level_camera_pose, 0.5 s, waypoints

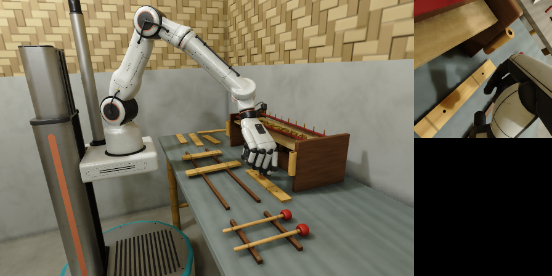R 161 375 803, -21 97 14, 52 23 -82, 24, tips 23 35 154, 24 99 156, 9 62 105, -15 57 94, -30 55 85. Base. Camera 434, -1 29 96, 100 4 0
R540594451479597514552523418024t500500500i500500500m500500500r500500500l500500500 B500500500

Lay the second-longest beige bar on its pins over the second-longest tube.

R541598455467591524585540465024l501500500
